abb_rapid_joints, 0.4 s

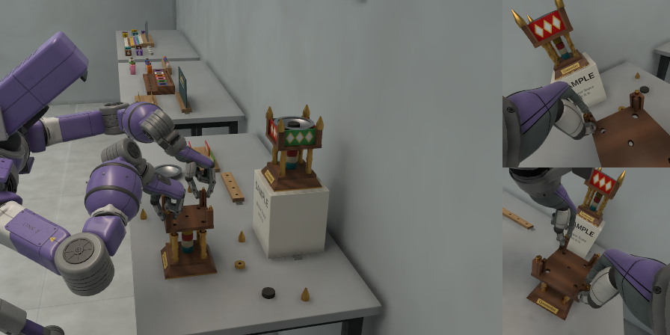R joints 107 49 -57 129 60 -94 71, 487 -111 183, 1 14 -99, 100 4 2, 5, tips 15 32 124, 16 59 125, 6 45 63, -10 43 56. L joints 122 28 -78 101 58 -81 79, 589 1 182, 3 -20 -98, -100 -4 -2, 4, tips 19 -33 124, 20 -60 125, 7 -46 63, -10 -43 55. Torso joints 340. Base. Camera 392 -1307 833, 23 89 -40, 97 -24 2
T_ROB_R: MoveAbsJ [106.6,48.7,-57.0,129.4,60.3,-94.0,70.6], vmax, fine, tool0;
T_ROB_R: g_MoveTo 4.7;
T_ROB_R: Set_thumb [15.4,32.2,123.9];
T_ROB_R: Set_index [15.5,58.7,125.5];
T_ROB_R: Set_middle [6.4,45.0,62.7];
T_ROB_R: Set_ring [-10.2,42.8,55.6];
T_ROB_L: MoveAbsJ [122.4,27.8,-78.5,101.0,57.8,-81.2,78.6], vmax, fine, tool0;
T_ROB_L: g_MoveTo 4.4;
T_ROB_L: Set_thumb [18.9,-33.5,123.9];
T_ROB_L: Set_index [19.9,-60.2,125.3];
T_ROB_L: Set_middle [6.7,-45.6,62.6];
T_ROB_L: Set_ring [-9.9,-42.8,55.3];
Set_torso [340.5];
Set_base [0.0,0.0,0.0];

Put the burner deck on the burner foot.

T_ROB_R: MoveAbsJ [106.3,48.7,-57.1,129.6,60.0,-93.9,70.8], vmax, fine, tool0;
T_ROB_R: g_MoveTo 0.0;
T_ROB_R: Set_thumb [15.9,52.8,116.1];
T_ROB_R: Set_index [19.7,38.2,117.2];
T_ROB_R: Set_middle [6.3,44.9,63.3];
T_ROB_R: Set_ring [-10.1,42.8,55.5];
T_ROB_L: MoveAbsJ [122.0,28.1,-78.4,101.4,57.5,-80.8,78.9], vmax, fine, tool0;
T_ROB_L: g_MoveTo 0.0;
T_ROB_L: Set_thumb [21.2,-52.6,116.9];
T_ROB_L: Set_index [19.8,-39.6,116.4];
T_ROB_L: Set_middle [6.7,-45.6,62.5];
T_ROB_L: Set_ring [-9.9,-42.8,55.2];
Set_base [0.0,0.1,0.0];
